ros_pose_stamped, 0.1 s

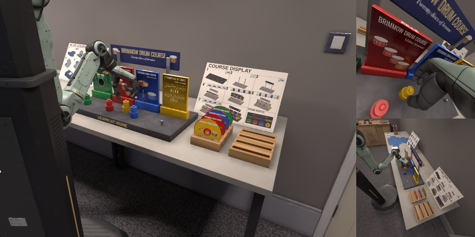R 434 -197 110, 0 0 -100, 51 -86 0, 45, tips 20 24 149, 31 88 150, 8 88 150, -13 49 80. Base. Camera -652 -425 485, 91 -4 -41, -2 -100 4
pose: {position: {x: 0.4338, y: -0.1972, z: 0.1097}, orientation: {x: -0.964, y: -0.266, z: 0.002, w: 0.000}}
gripper: {position: 0.0453}
thumb: {thumb_x: 0.0197, thumb_y: 0.0239, thumb_z: 0.1489}
index: {index_x: 0.0310, index_y: 0.0883, index_z: 0.1502}
middle: {middle_x: 0.0083, middle_y: 0.0883, middle_z: 0.1498}
ring: {ring_x: -0.0135, ring_y: 0.0486, ring_z: 0.0798}
base: {forward: 0.0000, left: 0.0000, turn_left: 0.000}

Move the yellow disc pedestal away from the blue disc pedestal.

pose: {position: {x: 0.4338, y: -0.1971, z: 0.1067}, orientation: {x: -0.964, y: -0.266, z: 0.002, w: 0.000}}
gripper: {position: 0.0443}
thumb: {thumb_x: 0.0198, thumb_y: 0.0259, thumb_z: 0.1489}
index: {index_x: 0.0310, index_y: 0.0863, index_z: 0.1502}
middle: {middle_x: 0.0083, middle_y: 0.0869, middle_z: 0.1498}
ring: {ring_x: -0.0134, ring_y: 0.0486, ring_z: 0.0799}
base: {forward: -0.0001, left: 0.0000, turn_left: 0.000}
